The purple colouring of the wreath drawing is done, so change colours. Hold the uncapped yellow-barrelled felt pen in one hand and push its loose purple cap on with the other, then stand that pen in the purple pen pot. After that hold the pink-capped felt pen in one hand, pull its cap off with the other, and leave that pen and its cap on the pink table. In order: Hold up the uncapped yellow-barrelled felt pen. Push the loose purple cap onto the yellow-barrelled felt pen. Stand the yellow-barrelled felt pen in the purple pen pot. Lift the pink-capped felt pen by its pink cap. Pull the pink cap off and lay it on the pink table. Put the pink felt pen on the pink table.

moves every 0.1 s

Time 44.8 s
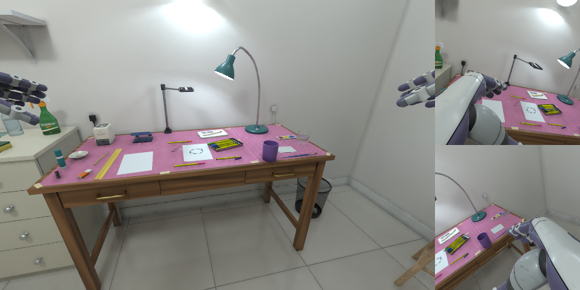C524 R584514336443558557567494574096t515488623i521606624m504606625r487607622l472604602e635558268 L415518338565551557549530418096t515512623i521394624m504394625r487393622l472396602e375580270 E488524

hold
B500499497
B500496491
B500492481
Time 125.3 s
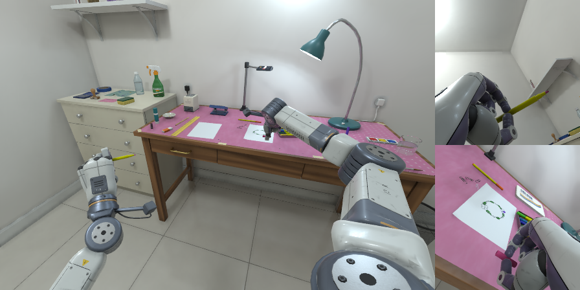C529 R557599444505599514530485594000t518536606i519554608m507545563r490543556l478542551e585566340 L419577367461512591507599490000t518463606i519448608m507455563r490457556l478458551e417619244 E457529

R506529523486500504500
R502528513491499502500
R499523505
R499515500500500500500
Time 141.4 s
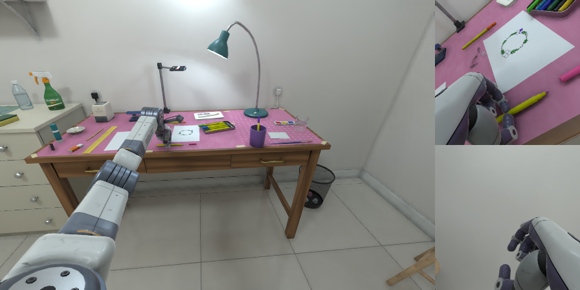C529 R654566255570564531559424526011t517528607i518566608m507543574r490540566l478539560e619562151 L441613449506600500508500400000t518463606i519448608m507455563r490457556l478458551e433582345 E538529

Lt500499500i500501500
Lt500502500i500498500
Lt500504499i499496499
Lt500510500i499487499m500500502r500501502l500501501
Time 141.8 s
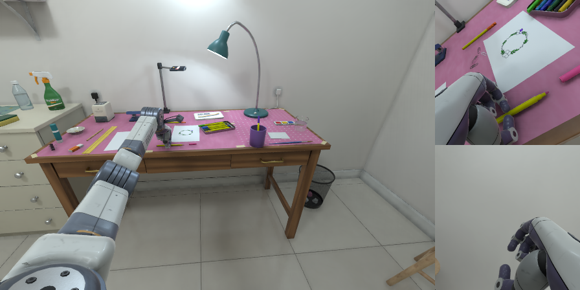C529 R654566255570564531559424526011t517528607i518566608m507543574r490540566l478539560e619562152 L441613450506600500508500400001t517466606i519445608m507455563r490457556l478458551e433582345 E538529

Lt499513501i498483499m500501506r500502504l501502505
Lt500507502i499489500r500501503l500501503
Lt500501500m500500506r500501506l501502505
L500493500i500501500m499500505l501501504
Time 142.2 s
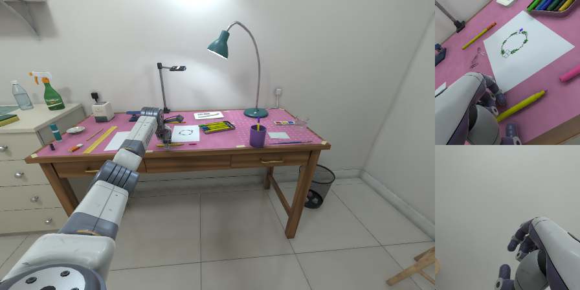C529 R654566255570564531559424526011t517528607i518566608m507543574r490540566l478539560e619562151 L441613449506600500508500400018t517476607i517431608m507456569r490459561l478460555e433582345 E538529

L500480500m499501505r500501505
L498469495503500500500r500500502
L496466485508499501500r500500502l500500501
L493468477512499501500
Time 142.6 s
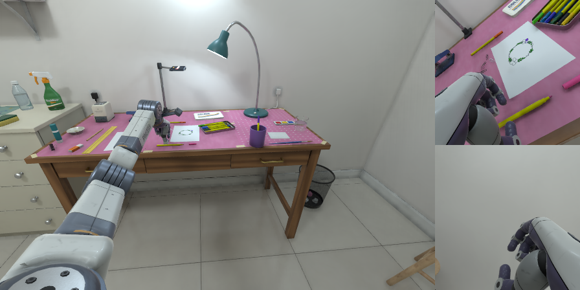C529 R654566255570565531559424526011t517528607i518566608m507543574r490540566l478539560e618562151 L440603447505600505509504400016t517475606i517432608m506457574r490460565l479461559e428582343 E538529

L491473473515499501500e445511470
L492478472515499501500e443500466
L494482471515499501500e447495465
L496484472514500500500e459499468
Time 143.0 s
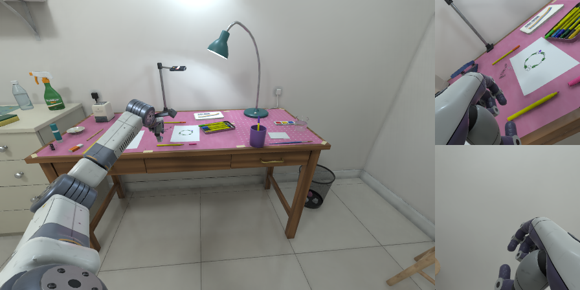C529 R654566255570564531559424526011t517528607i518566608m507543574r490540566l478539560e619562151 L437594438503597525510525404016t517475606i517432608m506457574r490460566l478461559e407584331 E538529

L496487474513500500500e473512472
L495487474514500501500e485527474
L492485470516499501500e492540471
L490483467518499501500e496544468
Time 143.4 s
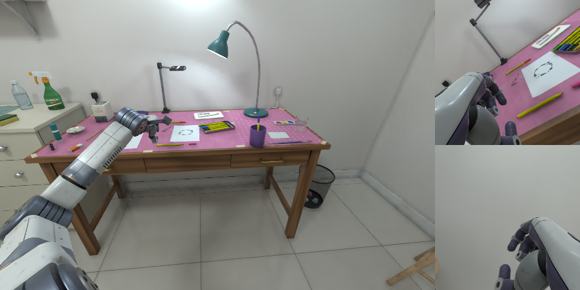C529 R654565255570565531559424526011t517528607i518566608m507543574r490540566l478539560e619562151 L435587427502590544510544411016t517475606i517432608m506457574r490460566l478461559e399592320 E538529

L490484468518499501500
L492487473515499502500
L494491480511499501500
L496494487507499501500
